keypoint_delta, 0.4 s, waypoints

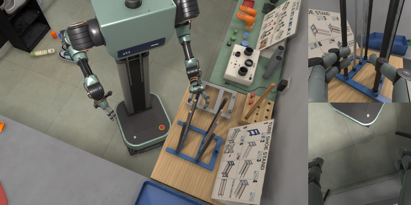R -299 1276 635, 1 100 0, 77 -1 -64, 126, tips 0 -75 146, 12 74 147, -12 74 147. L 253 1165 606, 10 2 -99, -99 0 -10, 32, tips 0 25 145, 12 -24 147, -12 -24 147. Base. Camera 1334, 0 88 48, 100 0 0

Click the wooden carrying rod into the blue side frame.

R500500500501500499501500499t500500500i500500500m500500500 L625503512539497497544497517t500500500i500500500m500500500 B500500500
